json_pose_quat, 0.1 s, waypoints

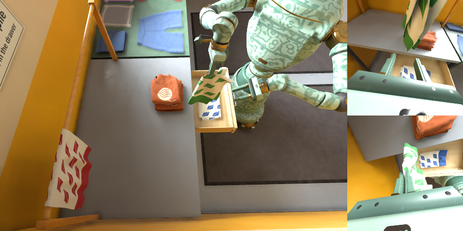R 614 -116 1176, 29 10 -95, -72 -63 -28, 3. L 520 10 996, 63 -64 -44, -74 -66 -8, 49. Base. Camera 1126 105 1896, -31 -27 -91, -64 77 -1
{"right": {"position": [0.614, -0.116, 1.176], "rotation": [0.107, -0.896, 0.417, -0.110], "gripper": 0.003}, "left": {"position": [0.520, 0.010, 0.996], "rotation": [0.182, 0.766, -0.367, 0.496], "gripper": 0.049}, "base": [0.000, 0.000, 0.000]}

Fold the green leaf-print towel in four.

{"right": {"position": [0.610, -0.119, 1.196], "rotation": [0.113, -0.897, 0.415, -0.104], "gripper": 0.000}, "left": {"position": [0.518, 0.009, 0.990], "rotation": [0.215, 0.742, -0.348, 0.531]}, "base": [0.000, -0.001, 0.001]}
